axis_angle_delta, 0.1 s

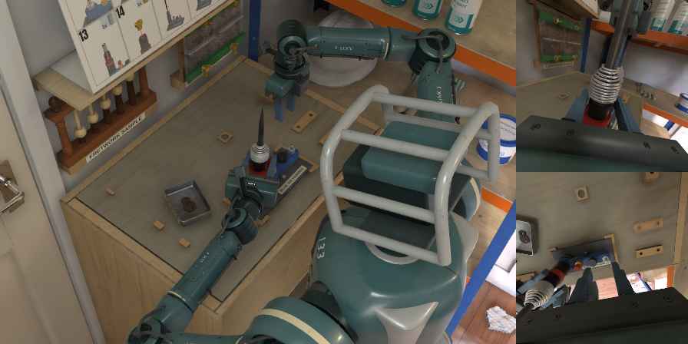R 454 -309 1074, -1 0 -100, 2 -100 0, 36. L 426 -184 1030, 43 -90 -9, -90 -43 0, 46. Base. Camera -122 599 2101, 38 -53 -76, -79 -61 4

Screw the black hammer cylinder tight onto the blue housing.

right position: 0.0 0.0 0.0
left position: 0.5 0.2 0.0; rotation: 0.00 0.00 1.00 23.5
base: 0.0 0.0 0.0
